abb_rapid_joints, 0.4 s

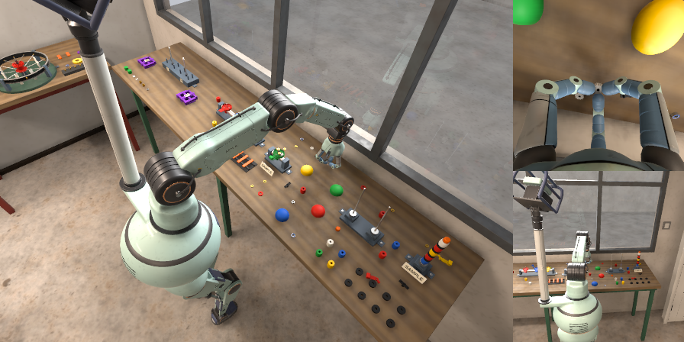R joints 9 64 55 1 55 -87, 647 -109 24, 1 0 -100, 22 97 0, 11, tips 0 -14 132, 12 7 132, -10 6 132. Torso joints 301. Base. Camera -179 -569 1021, 42 49 -76, 76 -65 0
MoveAbsJ [9.4,63.9,54.9,1.4,54.7,-87.2], vmax, fine, tool0;
g_MoveTo 10.7;
Set_thumb [0.0,-14.4,132.4];
Set_index [11.8,7.0,132.3];
Set_middle [-10.4,5.8,132.1];
Set_torso [300.7];
Set_base [0.0,0.0,0.0];

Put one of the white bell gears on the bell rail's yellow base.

MoveAbsJ [9.4,62.9,55.3,1.4,55.4,-87.2], vmax, fine, tool0;
g_MoveTo 0.0;
Set_thumb [0.0,-11.7,130.6];
Set_index [9.1,5.0,130.3];
Set_middle [-9.0,4.8,130.9];
Set_base [0.0,0.2,0.0];
